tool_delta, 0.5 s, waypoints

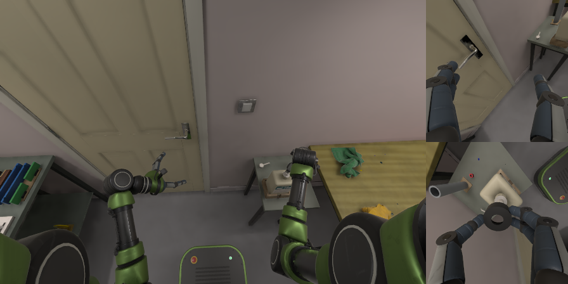R 407 813 417, 6 99 9, -60 11 -79, 40, tips 0 -29 145, 12 28 146, -12 29 146. L -176 696 345, 38 54 75, 64 43 -64, 126, tips 0 75 145, 12 -74 147, -12 -74 147. Base. Camera 1138, 0 82 57, 100 0 0

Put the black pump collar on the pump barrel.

R499506558497499500485t500514497i500489497m500486496 L500500500500500500500 B500500500
